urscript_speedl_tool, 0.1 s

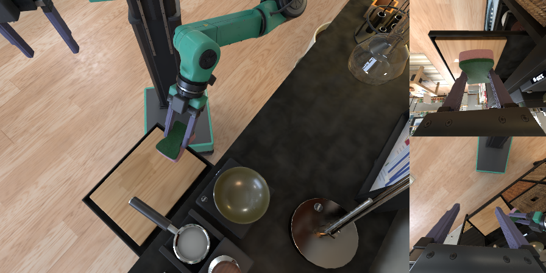R -316 369 352, 0 100 0, 99 0 11, 80. L -86 576 244, -30 83 -47, 84 0 -54, 45. Camera 1524, -2 92 39, 100 2 0

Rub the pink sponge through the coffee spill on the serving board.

speedl(in_tool([0.000, 0.000, 0.000, 0.00, 0.00, 0.00]), a=5) # right
rq_move(0) # right
speedl(in_tool([-0.041, 0.168, -0.170, -0.33, 0.09, -0.58]), a=5) # left
rq_move(115) # left
